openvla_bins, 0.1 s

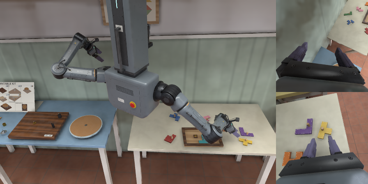R 767 321 1696, 73 58 36, -3 55 -83, 42. L -310 -298 1820, 56 40 73, 27 74 -62, 94. Base. Camera 1333, -6 -83 -55

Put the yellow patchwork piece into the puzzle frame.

142 131 128 128 131 129 113 128 128 128 128 128 128 255 128 128 128
